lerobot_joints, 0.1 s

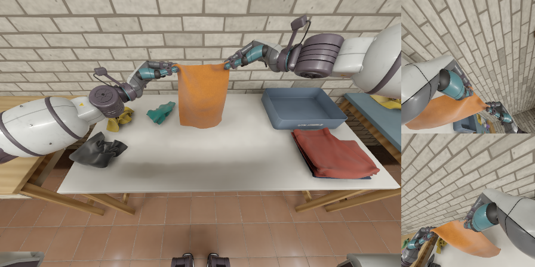R joints 132 65 -120 124 -137 16 -52, 677 -103 1232, 11 88 -46, 99 -13 0, 0, tips 20 50 154, 24 68 156, 9 56 81. L joints 67 64 -62 121 -41 -8 -153, 678 100 1216, 14 -99 10, -99 -13 4, 0, tips 21 -46 154, 25 -66 156, 9 -55 81. Torso joints 516. Base. Head 0 52. Camera 165 0 1482, 62 0 -79, 0 -100 0
{"right_j1.pos": 131.6, "right_j2.pos": 64.7, "right_j3.pos": -119.6, "right_j4.pos": 123.6, "right_j5.pos": -137.3, "right_j6.pos": 16.3, "right_j7.pos": -51.7, "right_grip.pos": 0, "right_thumb_x.pos": 20.2, "right_thumb_y.pos": 49.9, "right_thumb_z.pos": 154.2, "right_index_x.pos": 24.4, "right_index_y.pos": 68.2, "right_index_z.pos": 156.0, "right_middle_x.pos": 8.7, "right_middle_y.pos": 55.5, "right_middle_z.pos": 80.5, "left_j1.pos": 67.2, "left_j2.pos": 64.1, "left_j3.pos": -61.9, "left_j4.pos": 120.6, "left_j5.pos": -41.3, "left_j6.pos": -7.7, "left_j7.pos": -152.6, "left_grip.pos": 0, "left_thumb_x.pos": 21.3, "left_thumb_y.pos": -46.0, "left_thumb_z.pos": 154.3, "left_index_x.pos": 24.7, "left_index_y.pos": -66.5, "left_index_z.pos": 155.6, "left_middle_x.pos": 8.5, "left_middle_y.pos": -55.3, "left_middle_z.pos": 80.8, "t1.pos": 516.3, "forward.pos": 0.0, "left.pos": 0.0, "turn_left.pos": 0.0, "pan.pos": -0.1, "tilt.pos": 52.0}

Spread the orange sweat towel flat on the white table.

{"right_j1.pos": 131.1, "right_j2.pos": 64.6, "right_j3.pos": -120.8, "right_j4.pos": 122.0, "right_j5.pos": -134.6, "right_j6.pos": 11.5, "right_j7.pos": -55.2, "right_grip.pos": 0, "right_thumb_x.pos": 21.6, "right_thumb_y.pos": 60.6, "right_thumb_z.pos": 151.0, "right_index_x.pos": 26.6, "right_index_y.pos": 57.9, "right_index_z.pos": 153.2, "right_middle_x.pos": 8.7, "right_middle_y.pos": 55.6, "right_middle_z.pos": 80.5, "left_j1.pos": 69.2, "left_j2.pos": 64.9, "left_j3.pos": -64.0, "left_j4.pos": 120.6, "left_j5.pos": -40.3, "left_j6.pos": -7.1, "left_j7.pos": -153.2, "left_grip.pos": 0, "left_thumb_x.pos": 22.5, "left_thumb_y.pos": -56.3, "left_thumb_z.pos": 151.4, "left_index_x.pos": 26.5, "left_index_y.pos": -57.1, "left_index_z.pos": 153.0, "left_middle_x.pos": 8.6, "left_middle_y.pos": -55.1, "left_middle_z.pos": 80.5, "t1.pos": 517.0, "forward.pos": 0.0, "left.pos": 0.0, "turn_left.pos": 0.0, "pan.pos": 0.0, "tilt.pos": 52.0}
